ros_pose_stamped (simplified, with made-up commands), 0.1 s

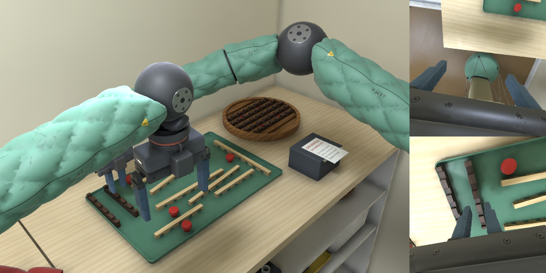R 880 155 69, 0 0 -100, 14 -99 0, 23. L 507 183 297, 0 0 -100, 0 -100 0, 110. Camera 31 442 769, 69 -48 -54, -59 -81 -4
right_pose: {position: {x: 0.8800, y: 0.1551, z: 0.0687}, orientation: {x: 0.997, y: 0.071, z: -0.001, w: 0.002}}
right_gripper: {position: 0.0235}
left_pose: {position: {x: 0.5067, y: 0.1834, z: 0.2972}, orientation: {x: -1.000, y: -0.001, z: 0.001, w: 0.000}}
left_gripper: {position: 0.1100}

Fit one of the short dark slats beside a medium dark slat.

right_pose: {position: {x: 0.8796, y: 0.1568, z: 0.0648}, orientation: {x: 0.998, y: 0.068, z: 0.000, w: 0.001}}
left_pose: {position: {x: 0.5067, y: 0.1828, z: 0.2973}, orientation: {x: -1.000, y: -0.001, z: 0.001, w: 0.001}}
